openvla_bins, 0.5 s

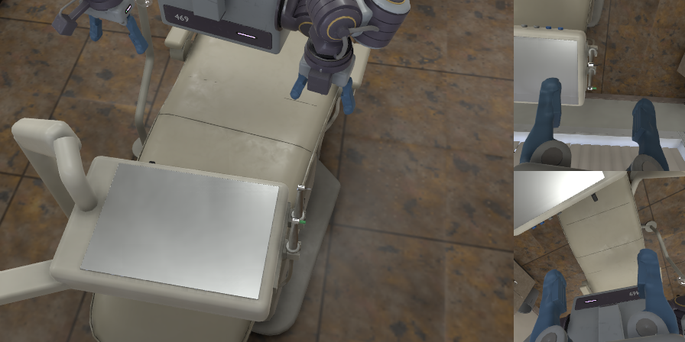R -234 -224 943, 2 53 85, -93 -30 21, 72. L 104 -116 884, 2 53 85, 93 30 -21, 72. Base. Camera 1880, -2 -53 -85

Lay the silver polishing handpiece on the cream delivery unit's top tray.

128 128 128 128 128 128 255 128 128 128 128 128 128 255 169 158 92
